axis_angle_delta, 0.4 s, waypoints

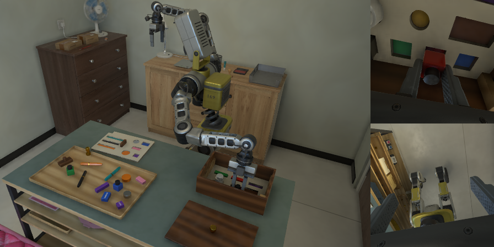R 390 -103 1247, 0 0 -100, 0 -100 0, 110. L -380 529 887, 0 26 -97, -100 0 0, 30. Base. Camera -554 1466 1747, 36 -78 -51, -90 -44 4

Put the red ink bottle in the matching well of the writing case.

right position: 0.0 0.0 0.0
left position: -0.3 0.1 -0.7; rotation: 1.00 0.05 -0.01 2.1; gripper: 2.1
